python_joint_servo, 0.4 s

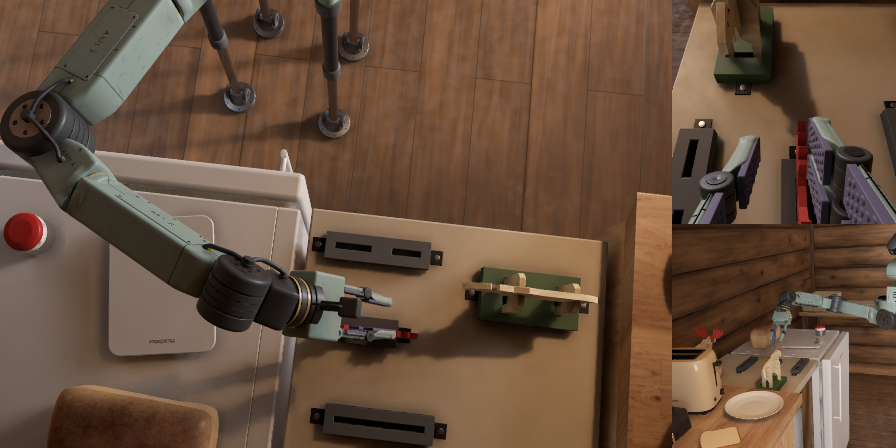R joints 23 93 -74 95 -65 64 -28, 676 385 142, -12 71 -70, 99 16 0, 31. Torso joints 619. Base. Camera 722 345 1084, -16 -5 -99, -28 96 -1
arm.servo_j([0.402, 1.628, -1.299, 1.657, -1.128, 1.121, -0.496])
arm.gripper.move(0.031)
torso.move(0.619)
base.move(0.000, 0.000, 0.000)

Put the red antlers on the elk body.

arm.servo_j([0.508, 1.542, -1.327, 1.665, -1.134, 1.149, -0.623])
